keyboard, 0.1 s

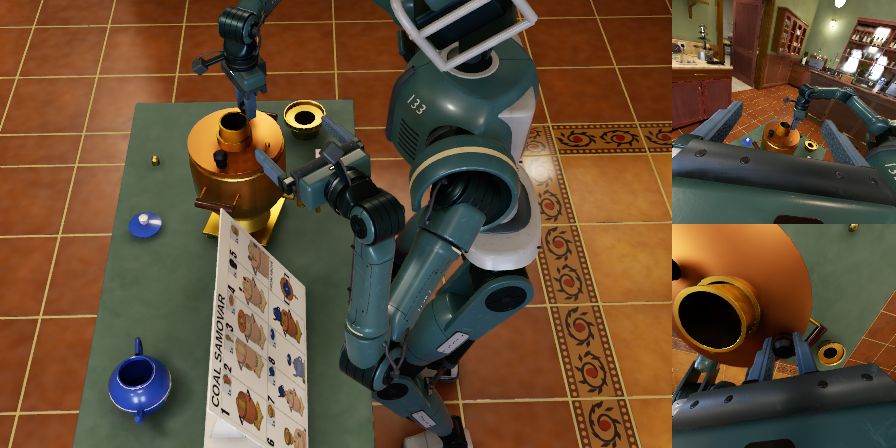R -185 1188 1320, 0 100 0, -53 0 85, 26. L -61 905 933, -57 7 82, 82 -3 58, 110. Base. Camera 1462, 0 76 65, 100 0 0

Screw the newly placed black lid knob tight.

R> f1 e12 x9
